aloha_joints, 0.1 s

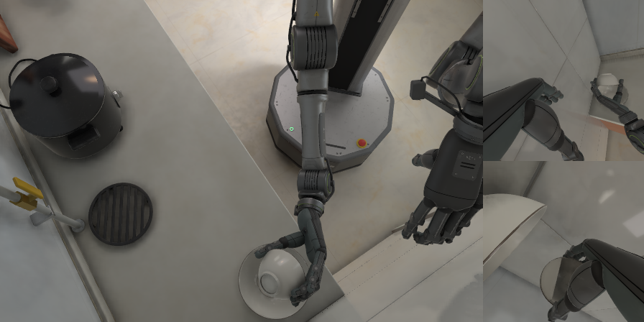R joints 39 -7 29 -153 -39 61, 877 -156 997, 75 -63 18, 63 77 9, 106, tips 12 -4 149, 27 124 148, 4 117 152, -17 109 148, -34 124 122. L joints 52 -12 99 -16 -112 11, 709 39 1233, 0 0 -100, -100 0 0, 114, tips 18 13 147, 25 -124 148, 5 -124 149, -15 -125 145, -33 -123 122. Torso joints 926. Camera 945 -226 1918, -32 -7 -94, -22 98 0
[0.904, -0.209, 1.736, -0.281, -1.957, 0.194, 1.00, 0.018, 0.013, 0.147, 0.025, -0.124, 0.148, 0.005, -0.124, 0.149, -0.015, -0.125, 0.145, -0.033, -0.123, 0.122, 0.688, -0.117, 0.510, -2.672, -0.683, 1.067, 0.93, 0.012, -0.004, 0.149, 0.027, 0.124, 0.148, 0.004, 0.117, 0.152, -0.017, 0.109, 0.148, -0.034, 0.124, 0.122, 0.926]

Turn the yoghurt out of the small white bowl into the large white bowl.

[0.904, -0.210, 1.736, -0.281, -1.957, 0.193, 1.00, 0.018, 0.013, 0.147, 0.025, -0.124, 0.148, 0.005, -0.124, 0.149, -0.015, -0.125, 0.145, -0.033, -0.123, 0.122, 0.688, -0.118, 0.511, -2.669, -0.682, 1.065, 0.80, 0.011, 0.026, 0.151, 0.026, 0.113, 0.150, 0.005, 0.104, 0.152, -0.016, 0.097, 0.148, -0.034, 0.126, 0.120, 0.926]
